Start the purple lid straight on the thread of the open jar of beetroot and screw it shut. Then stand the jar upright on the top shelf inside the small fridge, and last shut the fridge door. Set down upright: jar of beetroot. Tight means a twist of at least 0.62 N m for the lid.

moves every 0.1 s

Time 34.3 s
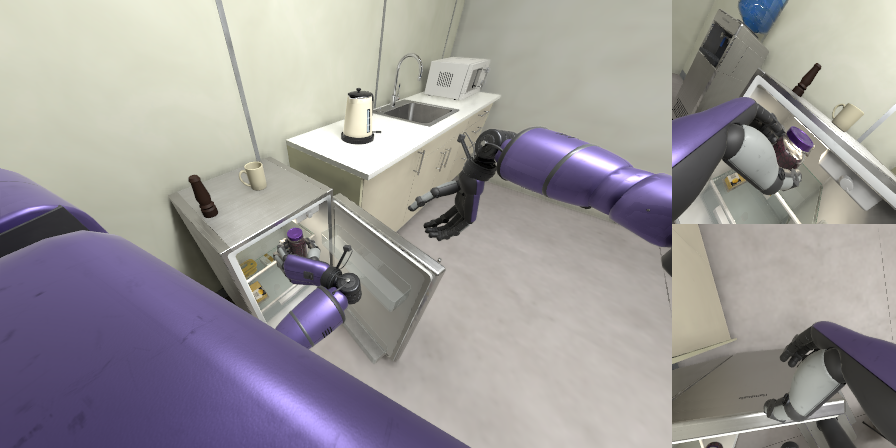C542 R591644420425565507565576498102t526518718i537646720m507646719r478646713l452650691e640556292 L460681420473524593596511525069t527469717i537373719m507374719r478378713l452374691e426677282

R499514498e481527511 L500513498e522516489
R499523497e483534511 L500520497e523521488
R499527497500500501500e484537510 L500524497e522522490
R500524498e485535510 L500523498e519521494
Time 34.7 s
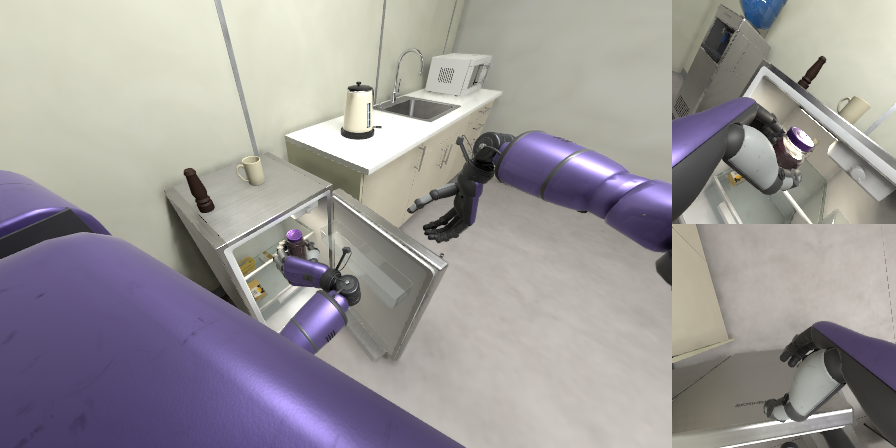C542 R590646419424565506565576498102t526518718i537646720m507646719r478646713l452650691e640558291 L459683419473524593596511525069t527469718i537373719m507374719r478378713l452374691e431676273

R500522498e485533510 L500521498e517521497
R499519498e486531509 L500518498e515520499
R499518498e486529510 L500517498e514519500
R499517498e486528510 L500516498e513519501
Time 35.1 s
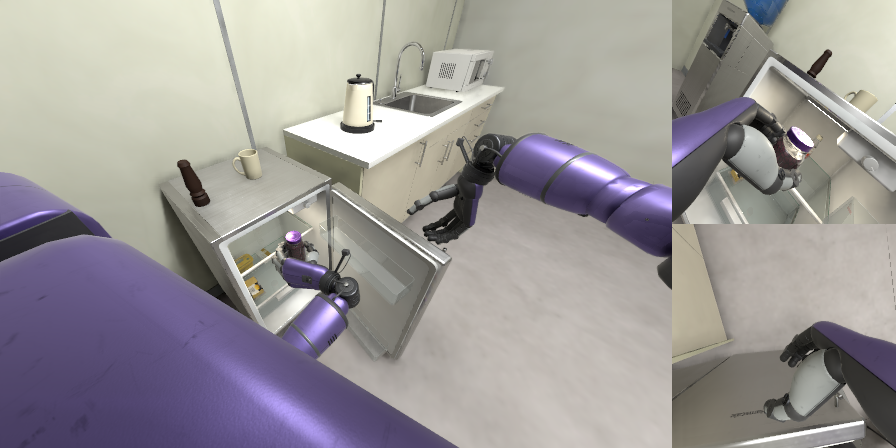C542 R589646417424565506565576498102t526518718i537646720m507646719r478646713l452650691e641559290 L458683417473524593596511525069t527469718i537373719m507374719r478378713l452374691e435676268

R499518498500500500500e487528510 L500517498e513519501
R499519498e487529510 L500517499e514519500
R500517499e488529509 L499516499e515519500
R500513499e489527509 L500513499e514519500
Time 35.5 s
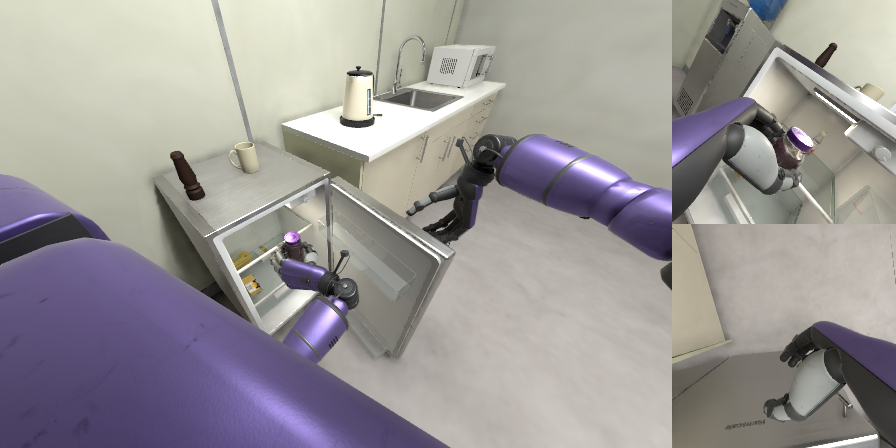C542 R588646416424565506565576498102t526518718i537646720m507646719r478646713l452650691e642560288 L457682416473524593596511525069t527469718i537373719m507374719r478378713l452374691e437676263

R499507498e490523509 L500508498e515517501
R499501498e488515508 L500501498e514508502
L500496499
hold
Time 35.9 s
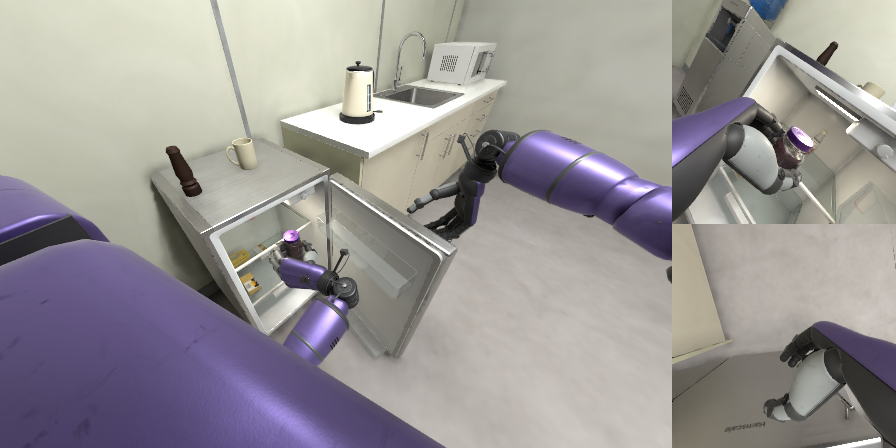C542 R588643415424565506565576498102t526518718i537646720m507646719r478646713l452650691e643561288 L457680415473523593596511525069t526469718i537373719m507374719r478378713l452374691e440677260

hold
hold
L495499502e494501517
L489498507e481502527
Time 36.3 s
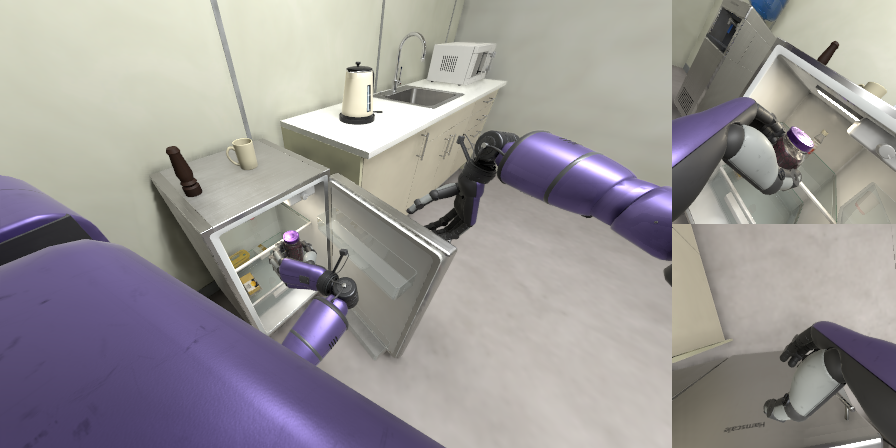C542 R588643415424565506565576498102t526518718i537646720m507646719r478646713l452650691e642561288 L456680416473523593596511525069t526469718i537373719m507374719r478378713l452374691e439677262

L481499514e469502536
L475500520e470501535
L469500524e477500528
L466501526e483499522
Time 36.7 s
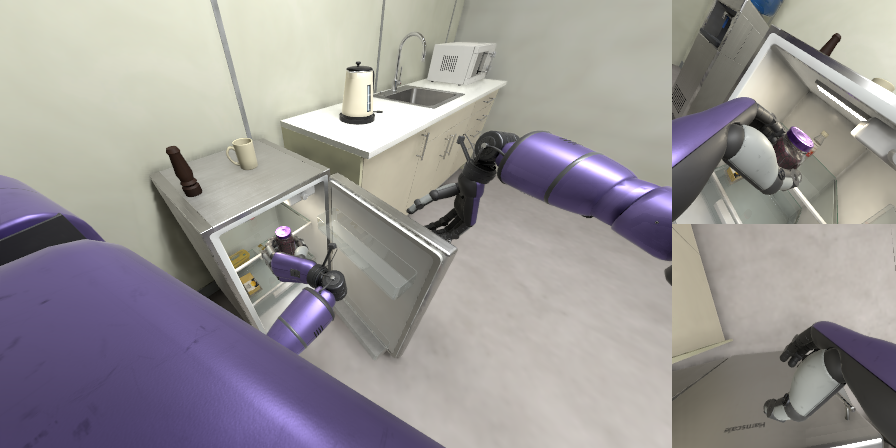C542 R588643415424565506565576498102t526518718i537646720m507646719r478646713l452650691e642561288 L445681425473523593596511525069t526469718i537373719m507374719r478378713l452374691e426677272

L465501526e485498520
L465500525e487497520
L466500525e488497521
L466500525e489497522
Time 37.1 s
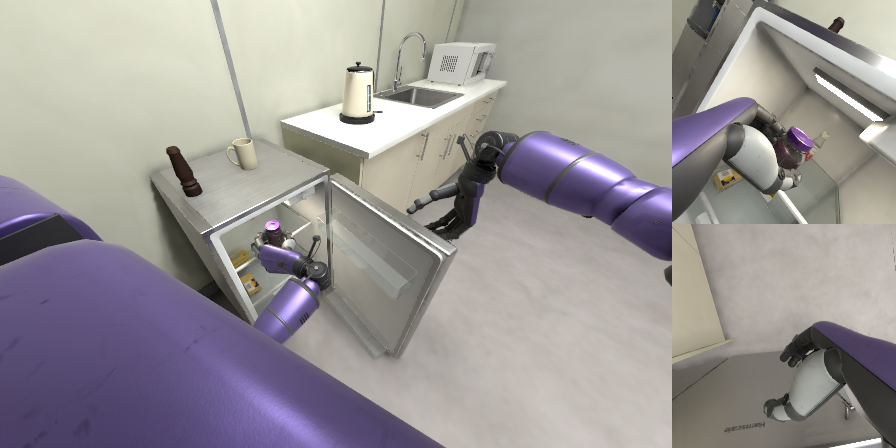C542 R588644415424565506565576498102t526518718i537646720m507646719r478646713l452650691e642561288 L430683437473523594596511525069t526469718i537373719m507374719r478378713l452374691e418677278

L466501525e489497522
L465500526e489496523
L465500525e490495523
L466499524e491495522
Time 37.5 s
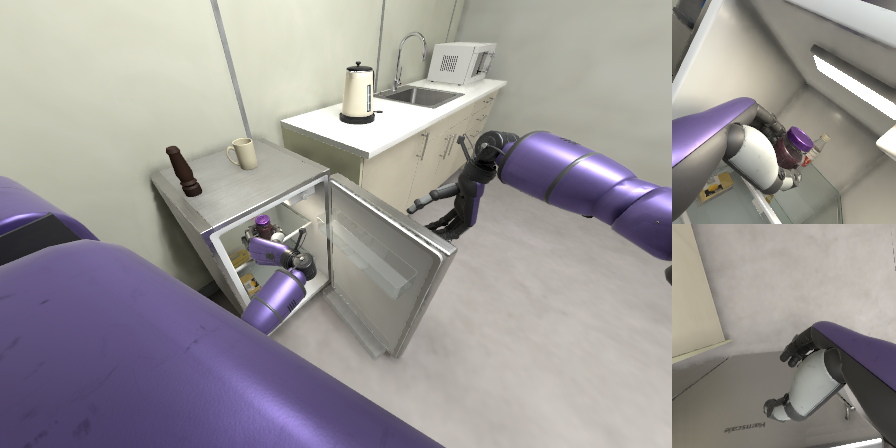C542 R588643415424565506565576498102t526518718i537646720m507646719r478646713l452650691e643561288 L416685449473523594596511525069t526469718i537373719m507374719r478378713l452374691e411675285

L470501521e493495520
L476502516e496496518
L486504509e501497514
L495507502e505498510
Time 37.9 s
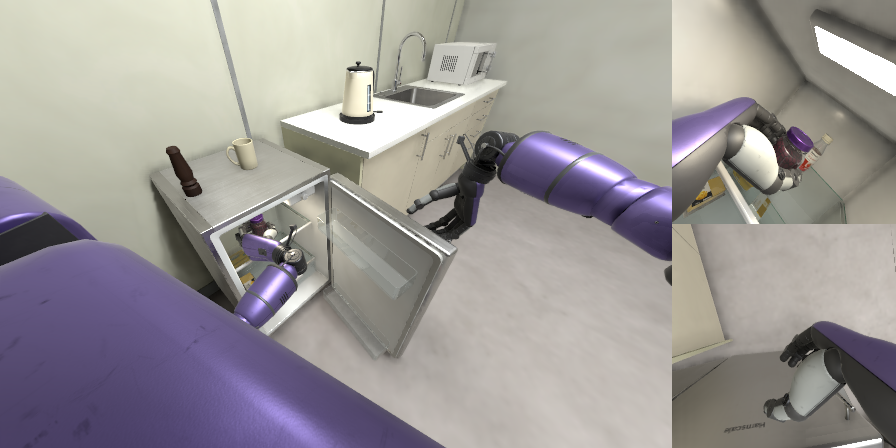C542 R588644415424565506565576498102t526518718i537646720m507646719r478646713l452650691e643561288 L407687455474523594596511524069t526469718i537373719m507374719r478378713l452374691e406674290

L500508498
L501505498
L500505498
hold
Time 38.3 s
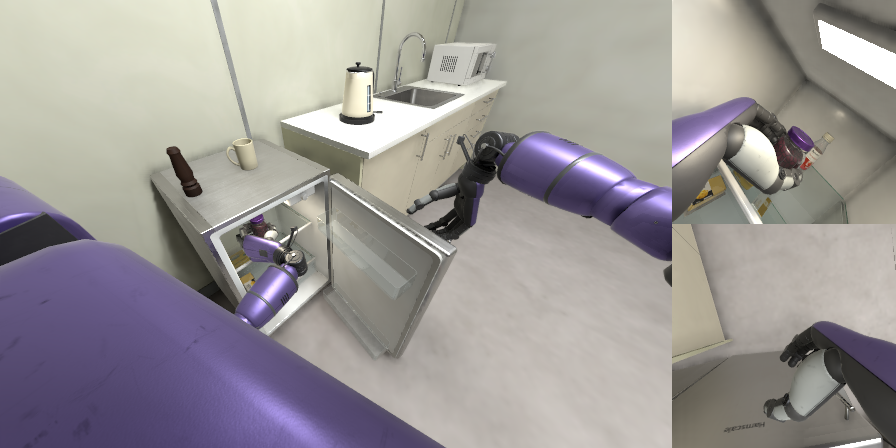C542 R588644415424565506565576498102t526518718i537646720m507646719r478646713l452650691e642561288 L407689456473523594596512525069t529469718i537373719m507374719r478379713l452374691e406674290

hold
Lt500463492m500511497r501503499
L499505498t499472495i499515497m500508498r500502499
Lt500490499i500505499m500503499r500501500
L499504498t500501500i500499500m500499500r500499500l500499500
L499504497t500502500i500498500m500498500r500498500l500497500
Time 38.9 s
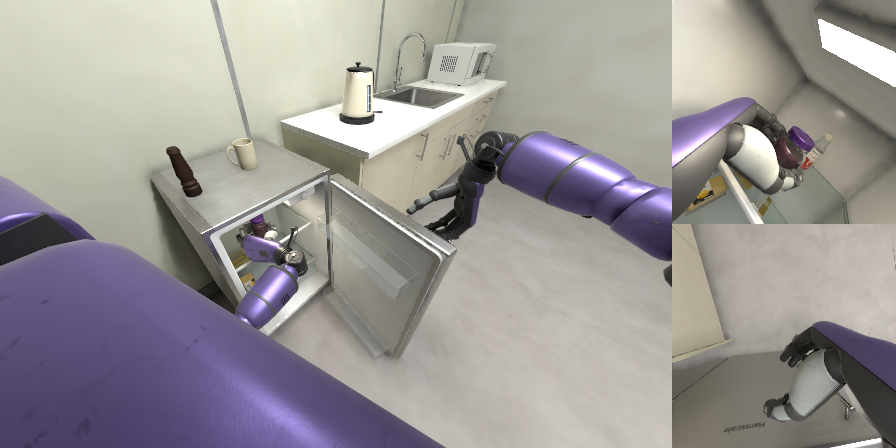C542 R588644415424565506565576498102t526518718i537646720m507646719r478646713l452650691e642561288 L408689455473523593596512525071t530471718i538373719m507374719r478378713l452374691e407674290

L499502497t499502500i500496500m500496500r500497500l500496500
L500500497t499503500i500496500m500496500r500496500l500495500
Lt498509499i500488500m500487500r500482500l500483500
L500499498t497517499i499482500m500480500r500480501l500476500
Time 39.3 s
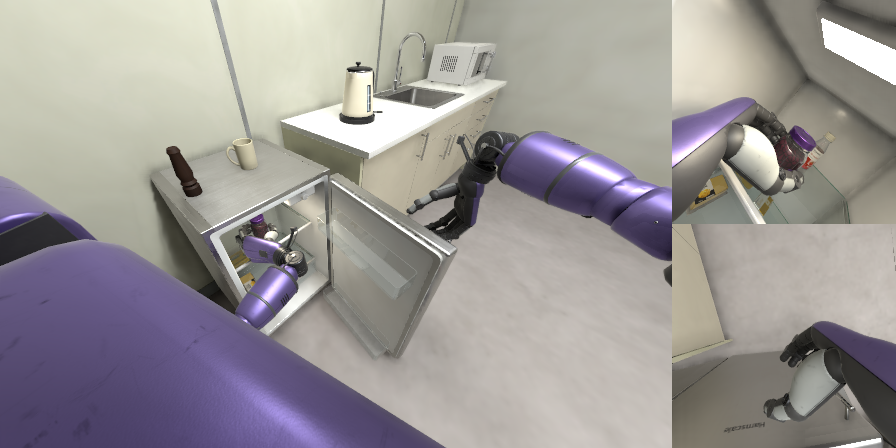C542 R588644415424565506565576498102t526518718i537646720m507646719r478646713l452650691e642561288 L408689455473524593596511525084t529476718i538366719m507366719r478370713l452364692e407674290

L500498497t497517500i499480500m500479500r500478501l500477499
L501497493t498509500r500484500
L503497487
L506496478r500496499
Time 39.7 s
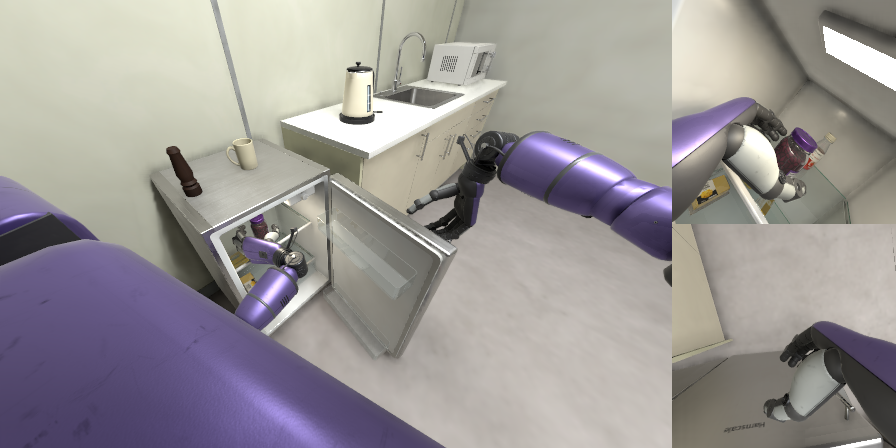C542 R588644415424565506565576498102t526518718i537646720m507646719r478646713l452650691e642561288 L408689452473524593596511525119t526491717i537346719m507346719r478345713l452341690e406674287

L508495471
L511494468
L516493467e507503486
L526493469e514503490
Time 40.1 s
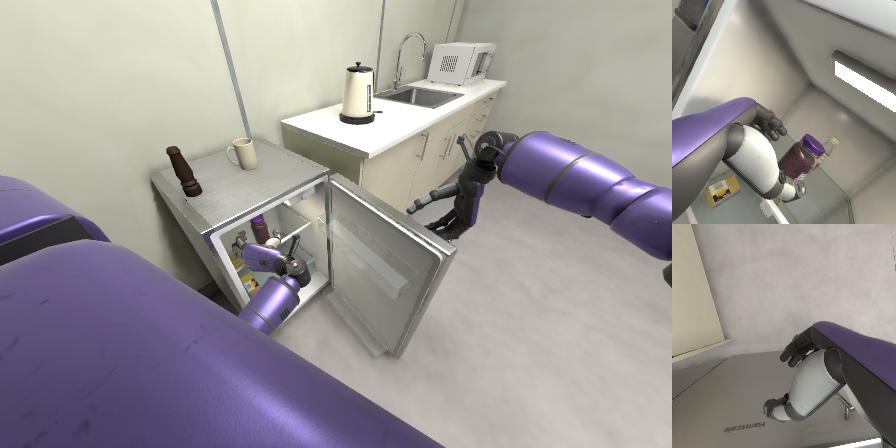C542 R588644415424565506565576498102t526518718i537646720m507646719r478646713l452650691e642561288 L414687439474525593596511524119t526491717i537346719m507346719r478344713l452341690e406676277

L535492472e523504494
L541491475e530504498
L545491476e532503499
L546491477e533502500
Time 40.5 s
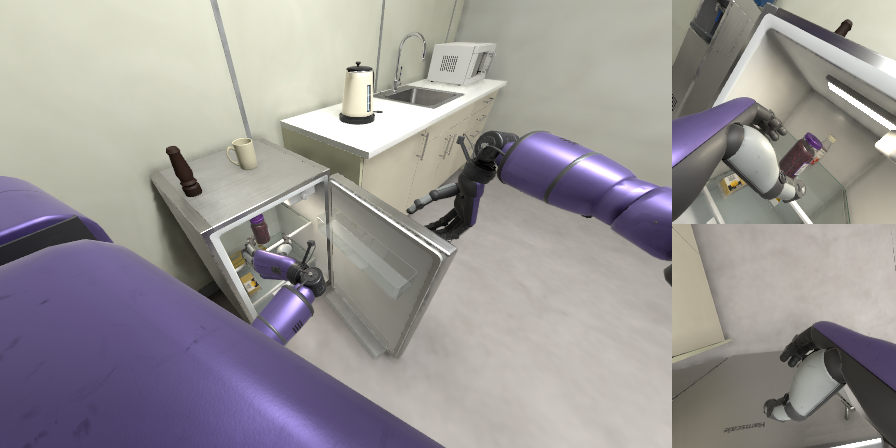C542 R588643415424565506565576498102t526518718i537646720m507646719r478646713l452650691e642561288 L430683427473525593596511525119t526491717i537346719m507345719r478344713l452341690e415677271

L546492477e534501500
L546492477e533500500
L545492478e531499500
L539492481e527499502
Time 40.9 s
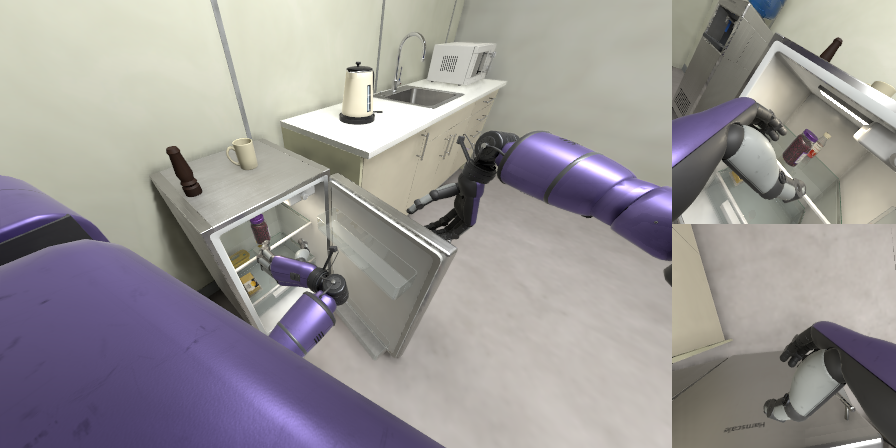C542 R588643415424565506565576498102t526518718i537646720m507646719r478646713l452650691e642561288 L450680417473524593596512525119t526491717i537346719m507345719r478344713l452342690e427678268

L531494485e517499509
L522496490e509499511
L513496494
L506498497
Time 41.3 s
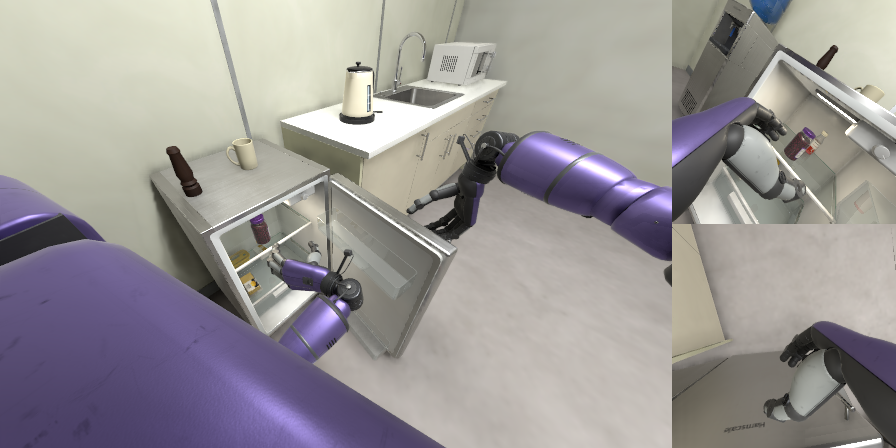C542 R588644415424565506565576498102t526518718i537646720m507646719r478646713l452650691e642561288 L460678412472524593596511526119t526491717i537346719m507345719r478344713l452342690e432677269

L502499499
hold
hold
L496499494
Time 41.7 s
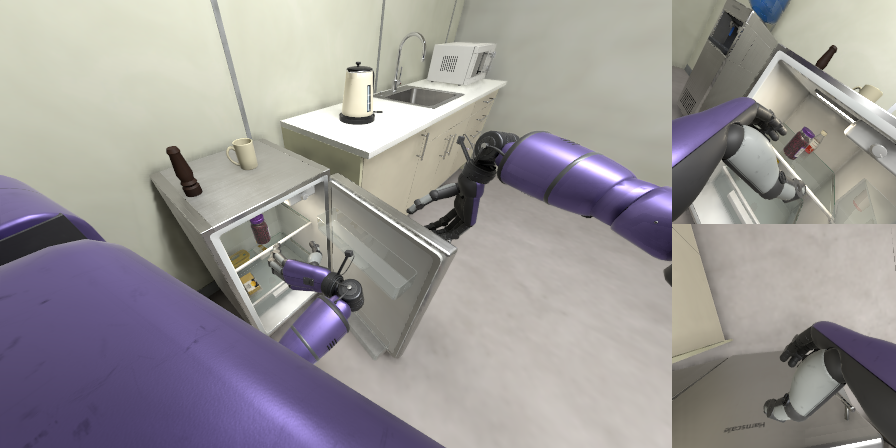C542 R588644415424565506565576498102t526518718i537646720m507646719r478646713l452650691e642561288 L461678412473524593596511525119t526491717i537346719m507345719r478344713l452342690e432677268

L491500488
L485500481499499499500
R498498498 L481500475498499499500
R494499494 L476501468497498499500
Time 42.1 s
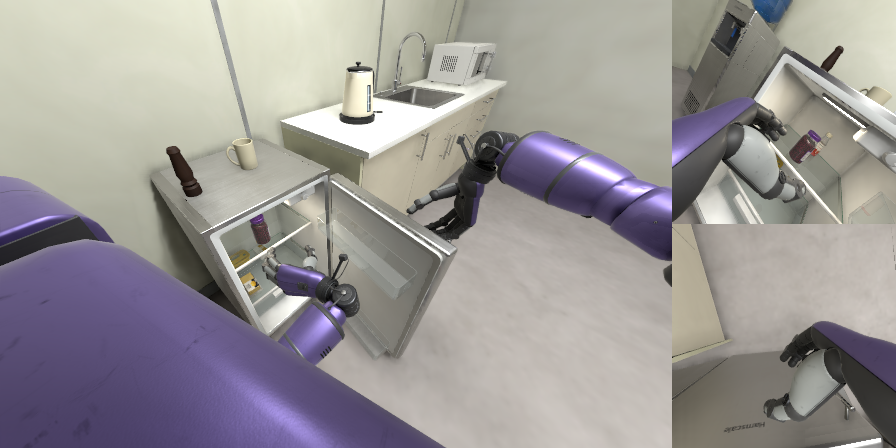C542 R588644415424565506565576498102t526518718i537646720m507646719r478646713l452650691e642561288 L455679405473526593596510525119t526491717i537346719m507345719r478344713l452342690e427678261

R489499490501501500500 L472502462498497500500e482499476
R482500485 L470501460498497500500e480498475
R477500480 L469502459498497500500e481497473
R472501477500501502500 L468502459498496500500e483495472
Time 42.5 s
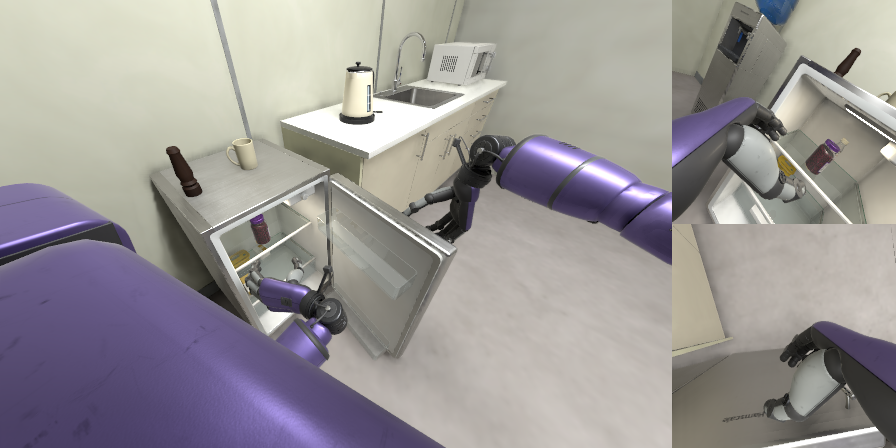C542 R581644409425565508565576498102t526518718i537646720m507646719r478646713l452650691e648561285 L443680388472532591596510526119t526491717i537346719m507345719r478344713l452342690e415676246

R470501475500501503500 L468502459498496500500e484494473
R466502472499502504500 L469502459497496500500e484492473
R459503469499502505500t496498500 L469503459497496500500e485491473
R455502468500502506500t496497500 L468502459498496500500e485490473
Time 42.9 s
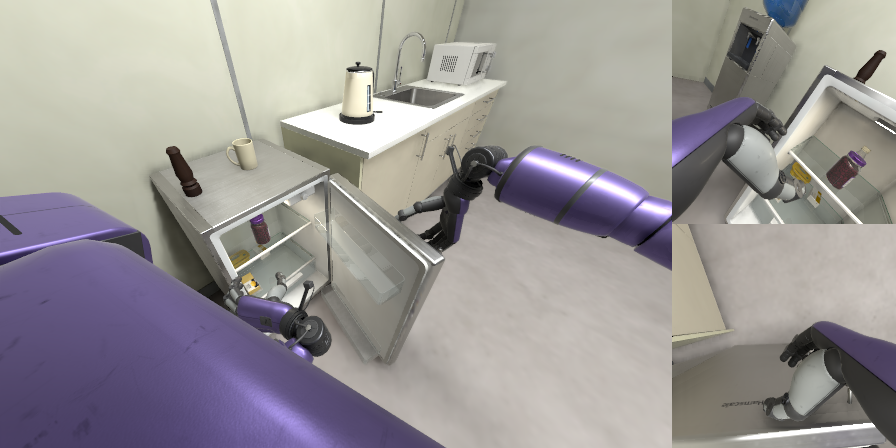C542 R566645399422561513561579495099t528520718i537646720m507646719r478646713l452650691e655564280 L429681370471537588596510528119t526491717i537346719m507345719r478344713l452342690e403671230

R454503469499502507500t496497500 L468502459498496500500e485489473
R454503472499502507500 L469502459497496500500e485487473
R452502476499502507500t498498500 L469503459497496500500e486485474
R450502478499502507500t498498500 L468503459497496500500e485484474
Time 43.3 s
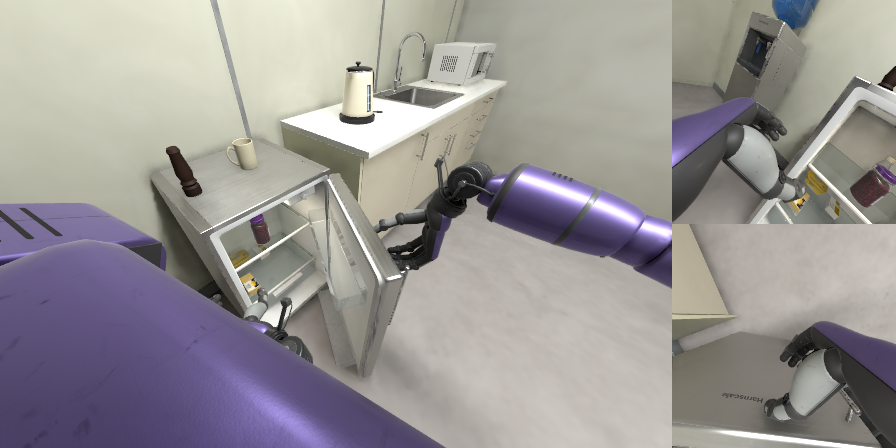C542 R546646387418554518553584493101t526519718i537646720m507646719r478646713l452650691e657569277 L416682353469541586595509530119t526491717i537346719m507345719r478344713l452342690e392663214

R449503481499503507500 L468503459497496500500e485483474
R448503484500503507500 L469503460497496500500e486481475
R448502487500503507500t499498500 L470502461497496500500e487481477
R448502490500503507500 L474502466497496501500e491484482
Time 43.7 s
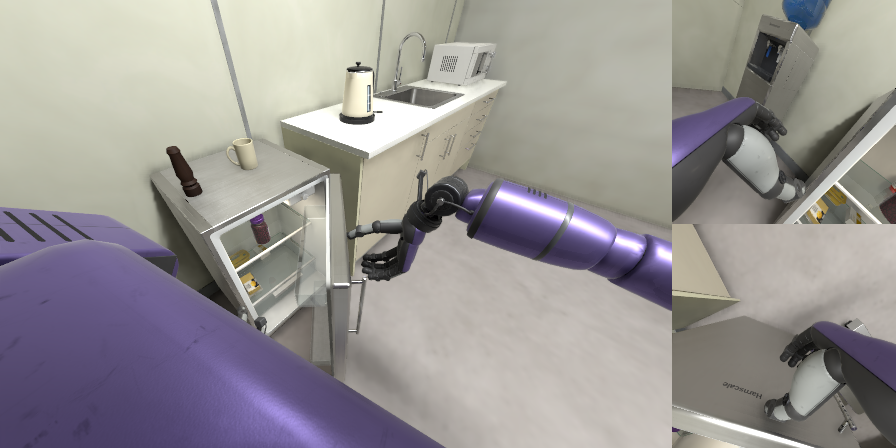C542 R524647381414545524544589490102t525518718i537646720m507646719r478646713l452650691e653575280 L403683336468546583594509532119t526491717i537346719m507345719r478344713l452342690e380650199

R447503493501503506500t500498500 L479502473497497501500e495489488
R447502497501503506500 L485501481e500495495
R446502499501504506500 L490502487499497501500
R447502504501504506500t500499500 L495501494
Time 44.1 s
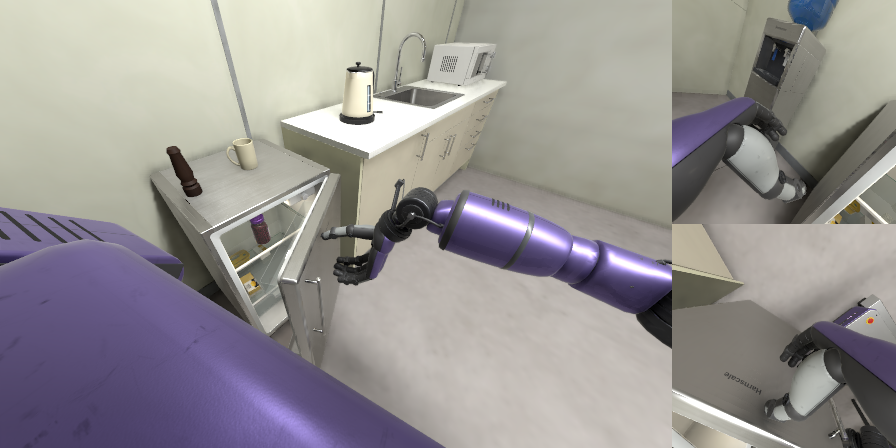C542 R501647380412537529535593489102t525517718i537646720m507646719r478646713l452650691e642582285 L396684327466548581594510533119t526491717i537346719m507345719r478344713l452342690e375643193

R448503506501504506500 L498501498
R450502509502504506500 L499500500500499500500
R452502510502504505500t501500500
R458502511502504504500
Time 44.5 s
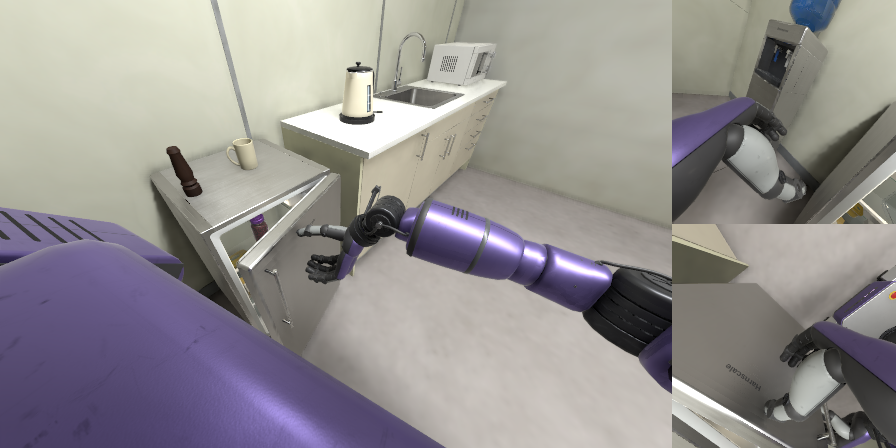C542 R478648385410528534525596488103t526517718i537646720m507646719r478646713l452650691e628588290 L395684327465548580593510535119t526491717i537346719m507345719r478344713l452342690e376643192

R465501512502504504500
R471501511501503503500t500501500
R476500511501503503500
R480500510501503502500
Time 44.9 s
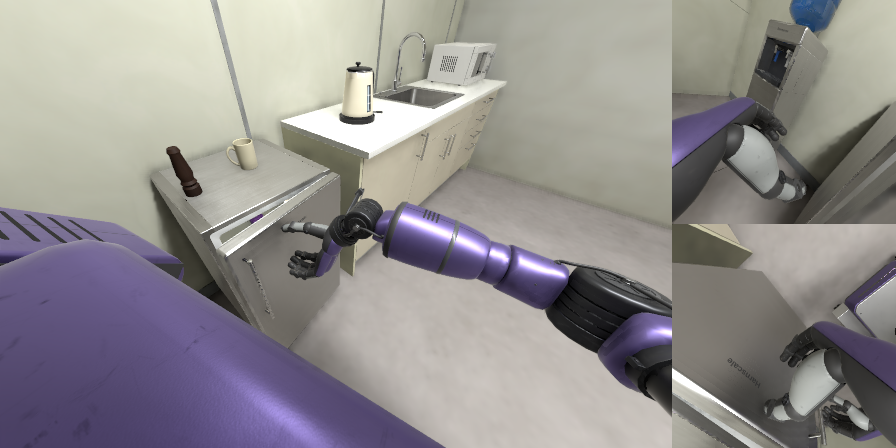C542 R464648390410522538519597489102t526518718i537646720m507646719r478646713l452650691e616592293 L395684327465548580593510535119t526491717i537346719m507345719r478344713l452342690e376644192

R484501509501502502500
R487501508501502501500
R488501507501502501500
R489500506
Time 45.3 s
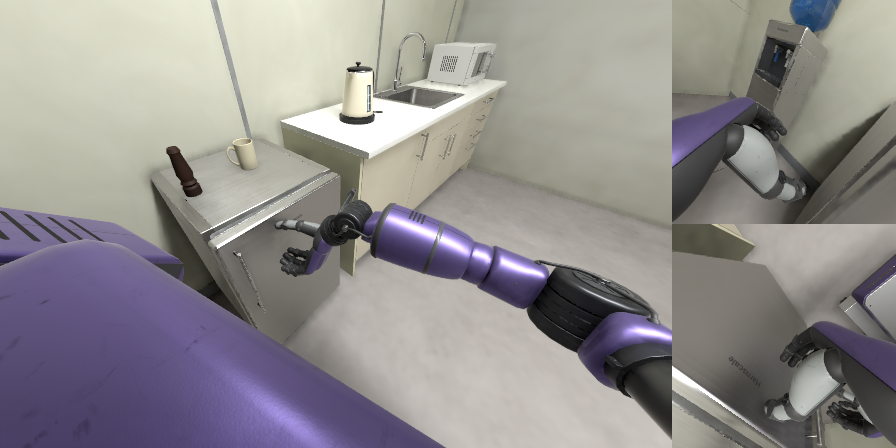C542 R457649394410519540516598489102t526518718i537646720m507646719r478646713l452650691e610594295 L395684327465548580593511535119t526491717i537346719m507345719r478344713l452342690e376644192

R491500505501501501500
R496499503
hold
hold
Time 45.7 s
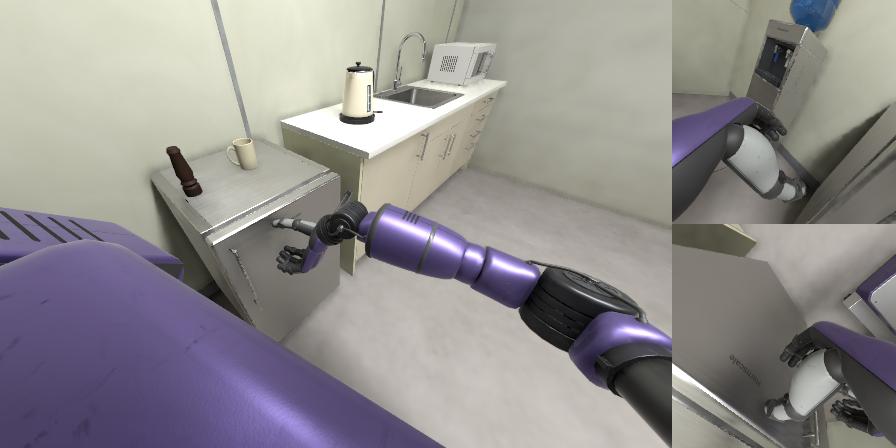C542 R455649396411518541515598490102t526518718i537646720m507646719r478646713l452650691e607594295 L395684327465548580593510535119t526491717i537346719m507345719r478344713l452342690e376644193

hold
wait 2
R500500499 L500500499
hold
hold
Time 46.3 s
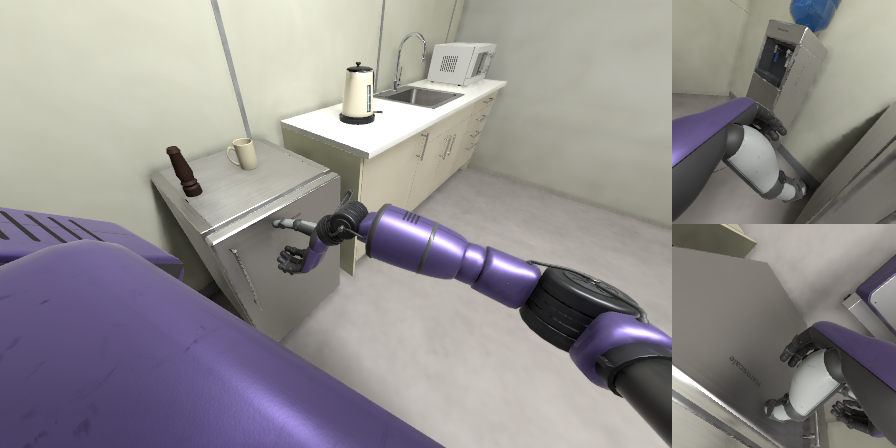C542 R455649396411518541515598490102t526518718i537646720m507646719r478646713l452650691e607594295 L396684327465548580593510535119t526491717i537346719m507345719r478344713l452342690e376644192

R500499499 L499500499
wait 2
R499499500
R498499501
R497499501
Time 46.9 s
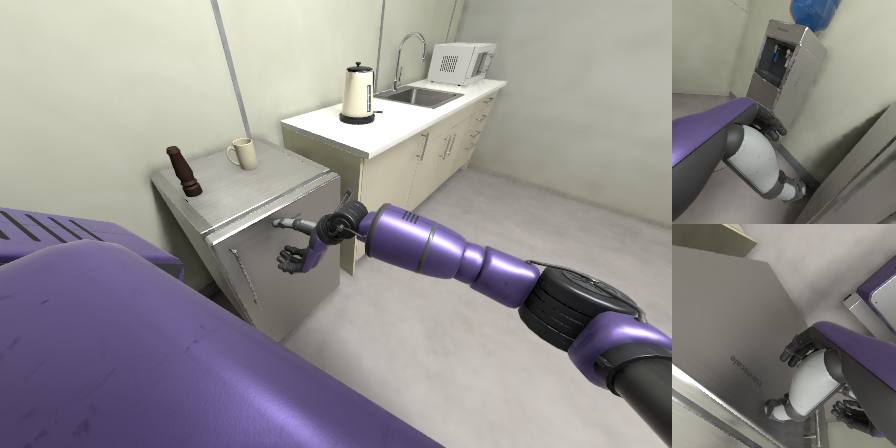C542 R455649396411518541515598490101t526518718i537646720m507646719r478646713l452650691e607594295 L395684327465548580593510535119t526491717i537346719m507345719r478344713l452342690e376643192

R498499500
R498499500
hold
hold
R502498496
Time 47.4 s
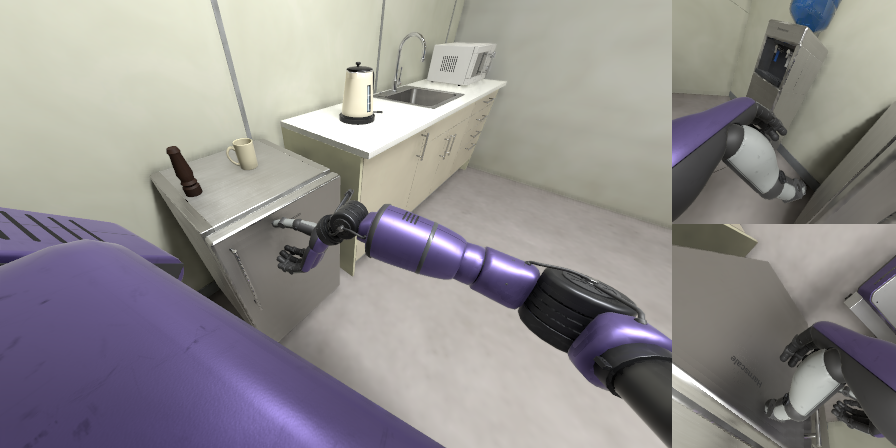C542 R455649396411517541515598490101t526518718i537646720m507646719r478646713l452650691e607595295 L395684327465548580593510535119t526491717i537346719m507345719r478344713l452342690e376643192

R506497492
R514495486
R519493480
R521493479
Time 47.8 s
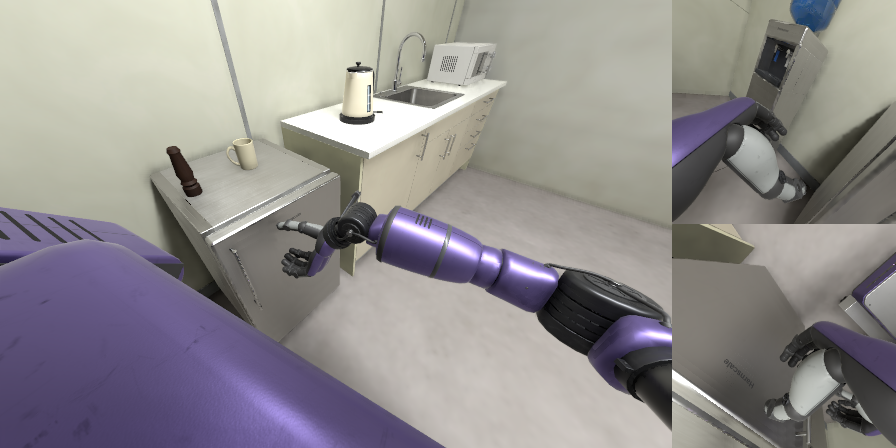C542 R462647390411518542515598490101t526518718i537646720m507646719r478646713l452650691e614594293 L395684327465548580593510535119t526491717i537346719m507345719r478344713l452342690e376643193

R519493480
R513495485
R508496490
R503498495
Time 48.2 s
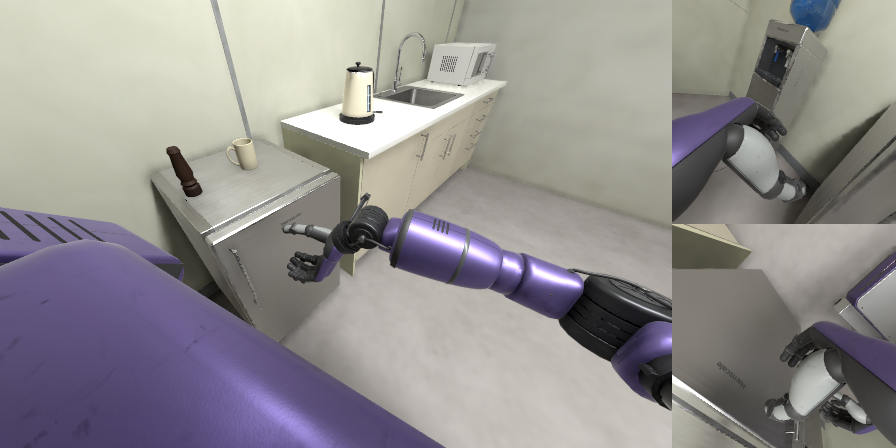C542 R467645385411518542516598490101t526518718i537646720m507646719r478646713l452650691e623594290 L395684327465548580593510535119t526491717i537346719m507345719r478344713l452342690e376643192

hold
hold
hold
hold
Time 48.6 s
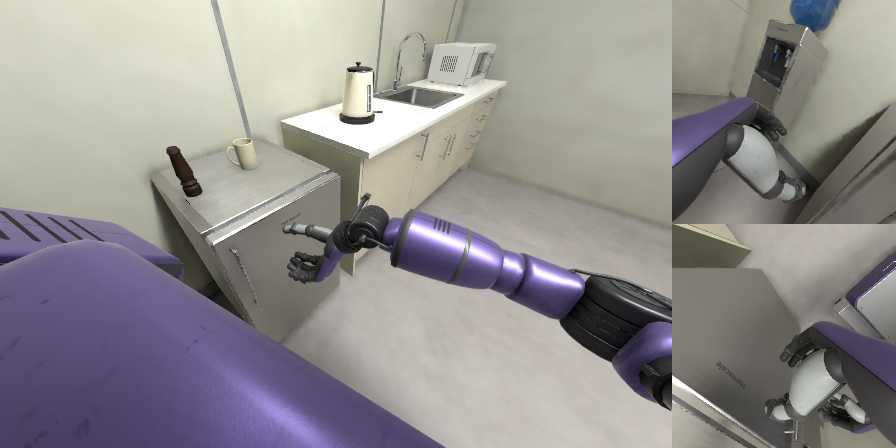C542 R467645385411518541515598490101t526518718i537646720m507646719r478646713l452650691e623594290 L395684327465548580593510535119t526491717i537346719m507345719r478344713l452342690e376643192

hold
R500499499
hold
hold
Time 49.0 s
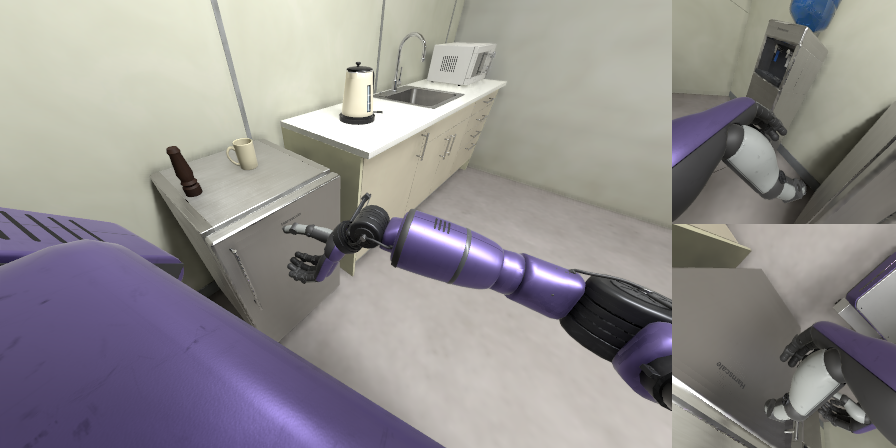C542 R467645385411518541515598490101t526518718i537646720m507646719r478646713l452650691e623594290 L395684327465548580593510535119t526491717i537346719m507345719r478344713l452342690e376643192

hold
hold
hold
hold
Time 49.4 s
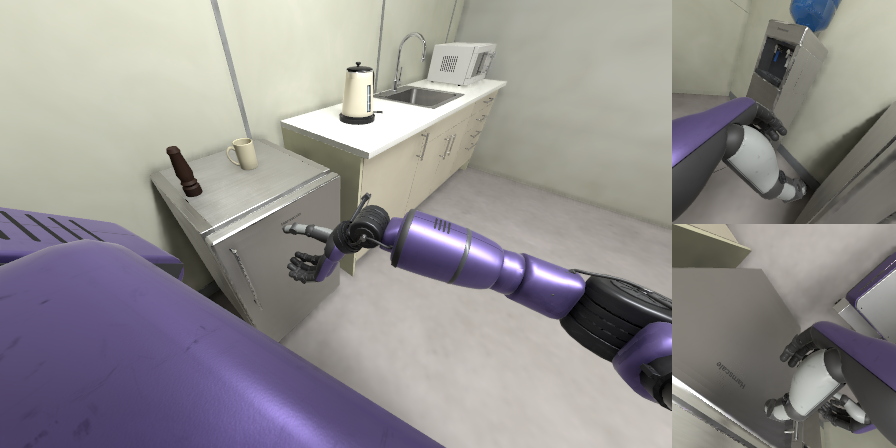C542 R467645385411518541515598490101t526518718i537646720m507646719r478646713l452650691e623594290 L395684327465548580593510535119t526491717i537346719m507345719r478344713l452342690e376643192

done
